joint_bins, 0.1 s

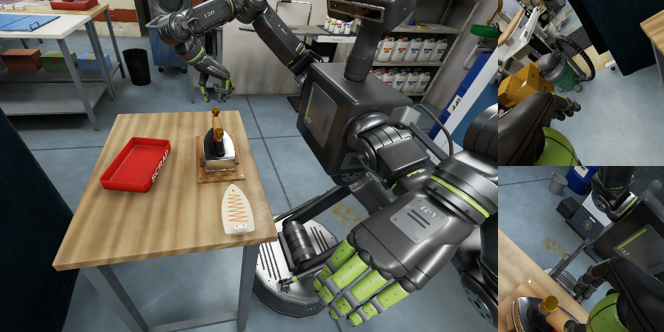R joints 134 15 -130 78 -22 110 36, 396 -127 1065, 1 0 -100, -99 -16 0, 36, tips 15 21 124, 24 72 125, 6 72 125, -10 40 66, -22 39 60. L joints -25 77 84 120 87 -115 27, 271 479 1099, 1 0 -100, -97 -26 -1, 96, tips 15 12 123, 21 -106 124, 4 -106 125, -13 -107 122, -28 -104 102. Torso joints 336. Base. Camera 462 596 1406, -20 -73 -65, -98 20 6

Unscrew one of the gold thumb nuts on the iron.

125 140 133 132 131 117 158 97 128 128 128 128 128 128 128 128 128 128 128 128 128 128 128 128 128 128 128 128 128 128 255 128 128 128 128 128 128 128 128 128 128 128 128 128 128 128 128 128 128 128
